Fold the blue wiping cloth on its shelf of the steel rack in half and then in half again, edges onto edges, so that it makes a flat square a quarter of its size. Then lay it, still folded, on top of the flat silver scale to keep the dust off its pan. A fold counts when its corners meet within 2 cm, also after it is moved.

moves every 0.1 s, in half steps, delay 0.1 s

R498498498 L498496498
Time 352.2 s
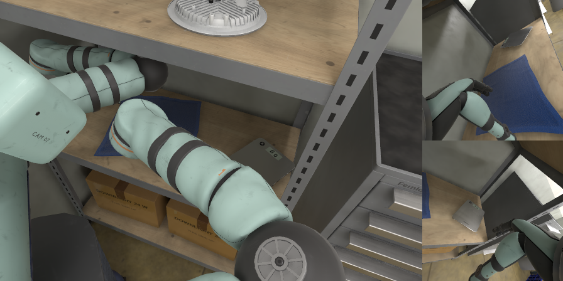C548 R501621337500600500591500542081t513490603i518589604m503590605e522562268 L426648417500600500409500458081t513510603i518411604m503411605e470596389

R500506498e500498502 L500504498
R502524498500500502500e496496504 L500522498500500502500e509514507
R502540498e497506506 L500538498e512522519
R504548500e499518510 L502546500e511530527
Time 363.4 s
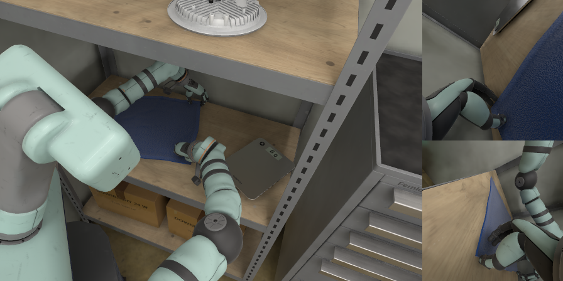C548 R493684396512591539415489551030t513518605i518560605m503561606e512621300 L498684466500598518400499507030t513482605i518440605m504439605e424651412

R498498496
hold
hold
R500500498 L500500498
R498504498 L500504498
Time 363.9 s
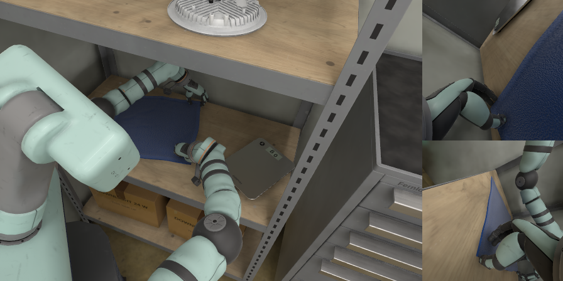C548 R493684396512591539415490551029t512519604i518560605m503561606e512622300 L498684466500598518400499507030t513482605i518440605m504439605e424652411

R498504496
hold
Rt502498500
Li500499501
Rt502501500i500498500m500497499 L498502498t500497500i500501500m500502500
R496502500t502503501i500495500m500494500 L496500498t500494500i500504500m500505500
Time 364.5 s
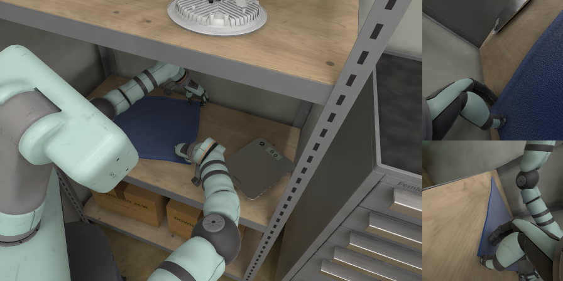C548 R493684396512591539415490551029t511519604i518561605m503560606e512622300 L498685466500598518400499507030t513482605i518440605m504439605e424652411

R494500501 L494500497i500505500
R494500501t502504500i500495500m500495500 L494500499t500495500m500505500
R492502501t502505500i500495500m500495500 L494500499t501495500i500504500m500505500
Rt502506500i500495500m500495500 L492500499t500495500i500505500m500505500
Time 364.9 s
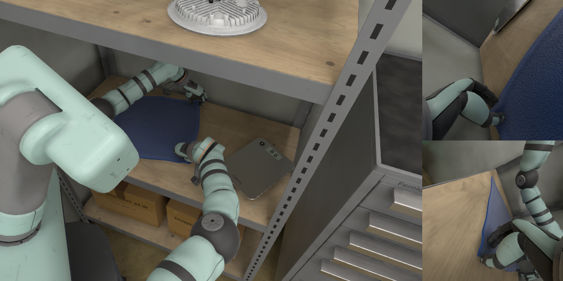C548 R493684396512591539415490551022t511521604i518556605m504554605e511622301 L497685466500598518400499507020t512477605i517444605m504445605e423652411

R492500499i500495500m500495500 L492500499t500495500i500505500m500505500
R492500499t502505500i500494500m500494500 L494500499t500495500i500505500m500505500
R494500499t501505500i500495500m500494500 L494500499t500495500i500505500m500505500
R494500499t501505500i500494500m500494500 L492500499t500495500i500505500m500505500
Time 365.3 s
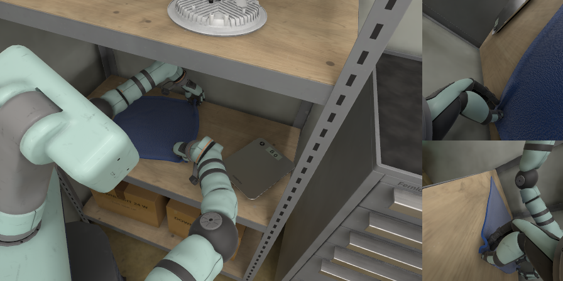C548 R492684397512591539415489551010t512526604i517550606m504548606e510622301 L496685466500598518400499507009t512472605i517450605m504451605e422652411

R494502501t501505500i501494500m500494500 L492500499t500494500i500505500m500505500
R494502501t501505500i501494500m500494500 L492500499t500494500i500506500m500505500
Rt501506500i500494499m500494499 Lt501494499i500506499m500506499
R496502498t501507499i500499499 L496502500t501492499i500508498m500507499
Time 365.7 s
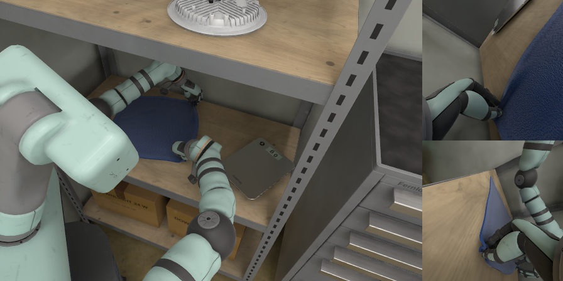C548 R491684398512591539415489551002t512529605i518545606m503542606e509622302 L495684466500598518400499507002t512469606i517453607m503455606e421652411

Rt501507498i500495498 Lt501495499i500504499m500506499
R496498498t501511496i499492497m500496498 L496496500t501490497i500507498m500504498
R496492498t502515495i499489496m501495497 L498492498t502485495i499510496m501506496
R500482496i499489496m501495497 L500482496t502482494i499512496m501506496
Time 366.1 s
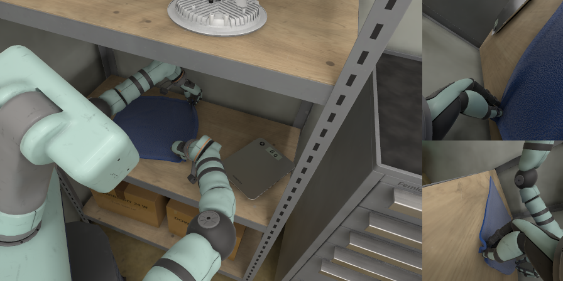C548 R491684398512591539415489551000t512530605i518544606m503540606e509622302 L495684466500598518400499507001t512469606i518455606m503456607e421652412

R505472492 L505472494
R509470489 L511468491
R513474485 L517470488
R513482487 L517480488
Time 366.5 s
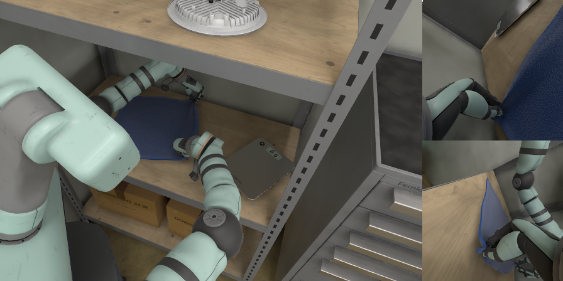C548 R492679397512591539415490551000t513530605i518543606m504539605e512618301 L497679465500598518400499507000t513468606i518456606m504456606e421651412

R509488491 L513488489
R505492492 L507492495
hold
hold
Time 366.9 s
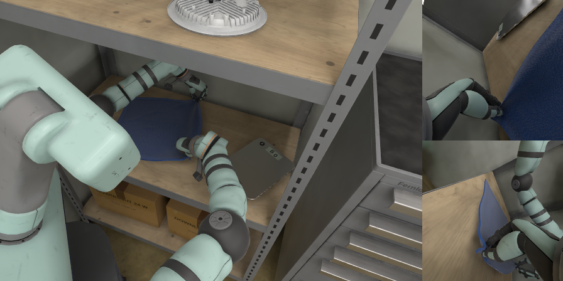C548 R494677395512591539415489551000t513530605i518543606m504539605e514616299 L499677464500598518400499507000t513468606i518456606m504456606e423650413

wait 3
R505496492 L507494493
R513492487500502498500 L517492486
R526488478500504496500 L534488477500504500500
R539484474498506496500 L547484470498506498500
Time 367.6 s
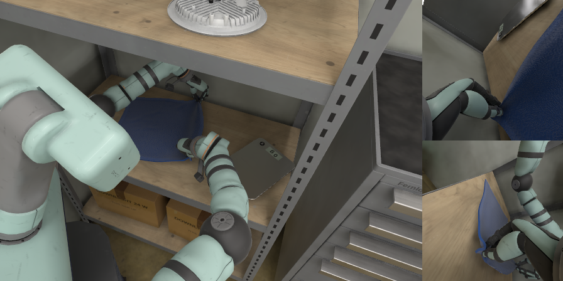C548 R496677394513591539415490552000t513530605i518543606m504539605e516616298 L501677463500598518400499507000t513468606i518456606m504456606e424649413

R543482470498506496500 L553480469498506498500
R545480468499506494500 L555478467500506498500
R545474468499504492500 L557472467500504498500
R543470468499504492500 L555468467500504498500
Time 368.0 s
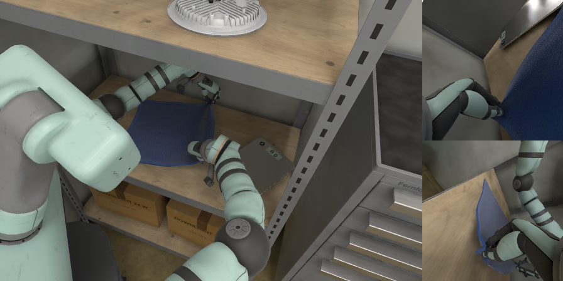C548 R506674389518591537417493556000t513530605i518543606m504539605e522610292 L513674456502599517401500512000t513468606i518456606m504456606e433648412

R541466470499506492500 L553464469500504498500
R541464472499504492500 L551462469500504500500
R539464472499504492500 L547462470500504500500
R535466473499504494500 L545466472500504498500
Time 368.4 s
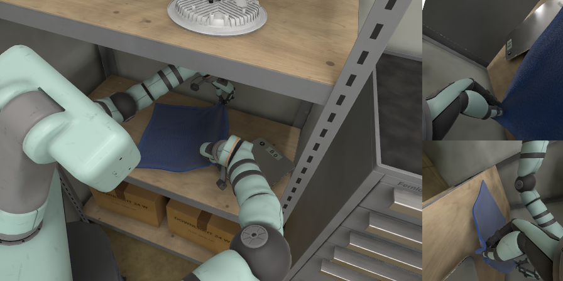C548 R516667382525590536419499558000t513530605i518543606m504539605e526602286 L525667450503599517401500515000t513468606i518456606m504456606e443644410

R526474480499502494500 L532474479
R515482487 L519482486500502500500
R507490493 L507488493
L500492496
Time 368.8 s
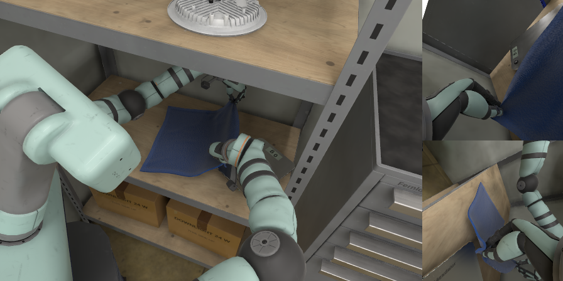C548 R522662378529589535420503560000t513530605i518543606m504539605e528597282 L533662446503599516401500517000t513468606i518456606m504456606e450640409

hold
hold
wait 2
Re506526499
Re511542493
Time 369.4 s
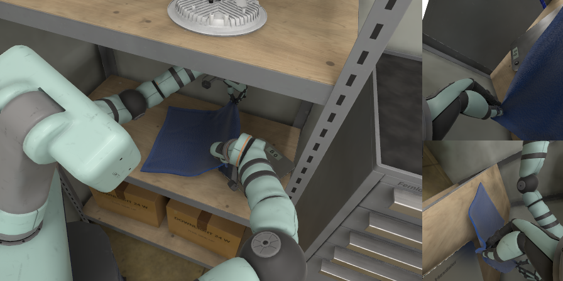C548 R522662378529589535420503560000t513530605i518543606m504539605e528597282 L534662446503599516401500517000t513468606i518456606m504456606e450640408

Re511550493
Re509552493
R492496495500498498500e504540496 L492496497
R482494496500494498500e500520502 L482494496500500498500
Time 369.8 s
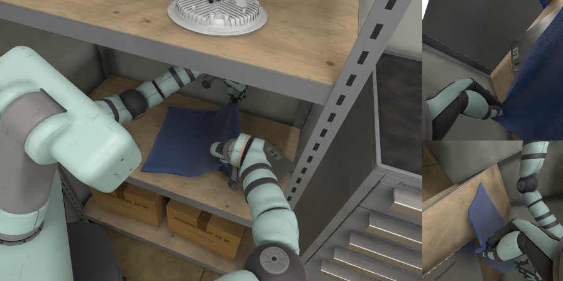C548 R522662378529589535420503560000t513530605i518543606m504538605e531606280 L533662446503599516401500517000t513468606i518456606m504456606e450640409

R464492497500486496500 L466492499499500494500
R446492497501478492500 L448492501495502489500
R436490498501472492500 L438490502495502487500
R432492500501468492500 L433492504495502487500e443530505
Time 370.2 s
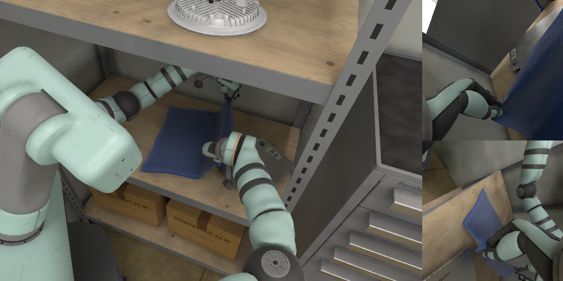C548 R515661378529588538414506551000t513530605i518543606m504538605e531606280 L527661446508599515402505517000t513468606i518456606m504456606e442644411

R434494502501466490500 L437494506493500487500
R439494504501466490500 L439494508493500487500
R439498508501468492500 L439498508493502487500
R437502510501468492500 L439504508493502487500
